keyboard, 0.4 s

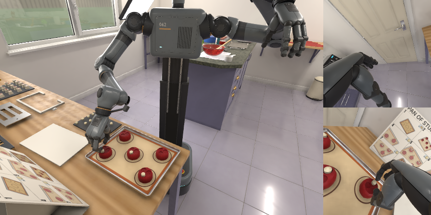R -241 526 521, 0 100 -1, -38 -1 -92, 10, tips 17 27 108, 26 65 109, 6 43 69, -13 41 61. L 387 127 594, -2 100 0, -11 0 99, 96, tips 17 13 122, 29 -106 123, 6 -107 125, -18 -107 121. Base. Camera 572, 1 53 85, 100 -2 0

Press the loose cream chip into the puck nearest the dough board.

R> a2 f20 x1 middle 0 0 4 ring 0 0 4
